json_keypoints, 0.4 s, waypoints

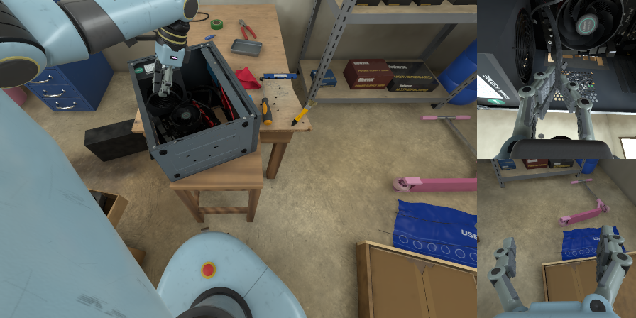R 526 -268 615, 83 21 -52, 36 -91 21, 104. L 297 520 586, -43 15 -89, -33 -94 0, 0. Camera 127 47 979, 36 36 -86, 70 -71 0
{"right": {"points": [426.7, -293.6, 676.7, 503.9, -211.7, 602.0, 548.7, -324.4, 627.5]}, "left": {"points": [348.3, 501.9, 693.1, 293.9, 510.5, 586.1, 300.5, 529.4, 586.1]}}

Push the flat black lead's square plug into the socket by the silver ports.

{"right": {"points": [426.6, -293.6, 676.8, 503.8, -211.7, 602.1, 548.6, -324.4, 627.6]}, "left": {"points": [352.8, 502.0, 690.2, 299.6, 490.0, 582.9, 299.1, 510.3, 582.8]}}
